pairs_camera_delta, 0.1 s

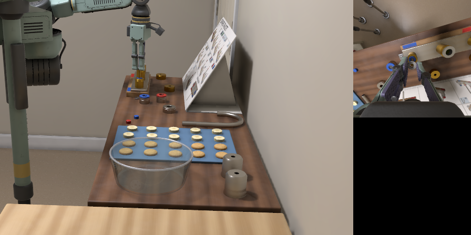R -132 -193 1878, -5 94 33, 25 -31 92, 20. Base. Camera 558, 5 -94 -33

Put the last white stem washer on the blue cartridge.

position x=+0 y=+4 z=+1 rotation rx=+0.0 ry=+0.0 rz=+0.0 grip=-6
